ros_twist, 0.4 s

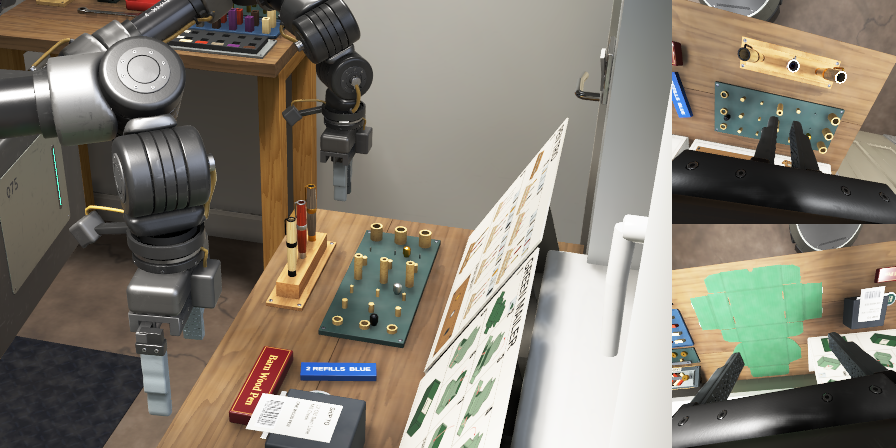R 458 -425 383, 0 0 -100, 0 100 0, 110. L 516 333 177, 0 -1 -100, 13 99 -1, 17. Base. Camera 726 -1231 1022, -12 86 -50, 99 14 1

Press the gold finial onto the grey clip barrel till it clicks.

right_twist: {linear: {x: 0.000, y: 0.000, z: 0.000}, angular: {x: 0.00, y: 0.00, z: 0.00}}
right_gripper: {position: 0.110}
left_twist: {linear: {x: 0.159, y: 0.113, z: -0.049}, angular: {x: 0.01, y: 0.00, z: 0.03}}
left_gripper: {position: 0.024}
cmd_vel: {linear: {x: 0.000, y: 0.000}, angular: {z: 0.000}}
